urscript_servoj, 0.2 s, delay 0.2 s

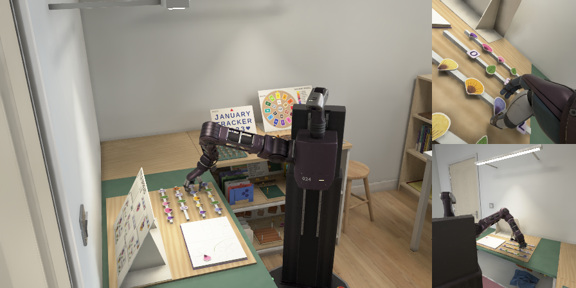R joints 139 61 87 113 -61 -68 -133, 40 -579 836, 6 1 -100, 51 -86 2, 44, tips 12 11 105, 20 67 105, 5 68 105, -8 34 55, -18 33 50. Torso joints 592. Base. Camera 1697 -6 1819, -89 -24 -39, -25 97 -3
servoj([2.4261, 1.0718, 1.5152, 1.9681, -1.0589, -1.1883, -2.3136])
rq_move(116)
set_thumb([0.012, 0.011, 0.105])
set_index([0.020, 0.067, 0.105])
set_middle([0.005, 0.068, 0.105])
set_ring([-0.008, 0.034, 0.055])
set_little([-0.018, 0.033, 0.050])
set_torso([0.592])
set_base([0.000, 0.000, 0.0000])

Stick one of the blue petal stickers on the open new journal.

servoj([2.4257, 1.0935, 1.5353, 1.9531, -1.0430, -1.1767, -2.3301])
rq_move(117)
set_base([0.000, 0.000, 0.0001])
